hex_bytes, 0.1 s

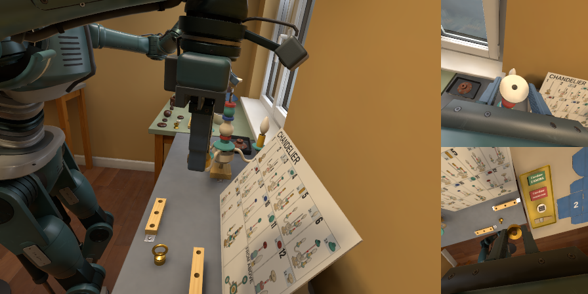R -10 139 270, -1 100 0, -6 0 -100, 29. L 59 122 793, 83 56 2, 2 1 -100, 55. Base. Camera 483, 5 42 91, 99 -12 0

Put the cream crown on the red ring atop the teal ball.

800800800800800800FFF7DD7FC812800800800972800800800
